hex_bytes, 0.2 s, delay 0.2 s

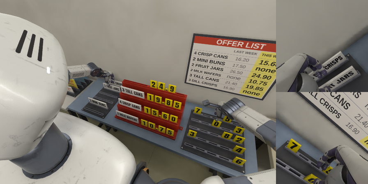R 390 667 495, 1 100 4, 44 -4 90, 27, tips 15 26 125, 24 67 126, 7 68 125, -10 40 66, -22 39 59. L -265 684 870, 2 100 3, -44 4 -90, 26, tips 15 -26 124, 23 -67 126, 7 -67 125, -10 -40 66, -21 -39 59. Base. Camera 1571, -5 67 74, 100 8 0

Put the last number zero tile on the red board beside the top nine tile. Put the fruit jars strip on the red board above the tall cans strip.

7FA804818800800800B7B800800800800800800800800800800800800800800800800800800800800800B9E800800800800800800800800800800800800800800800800800800
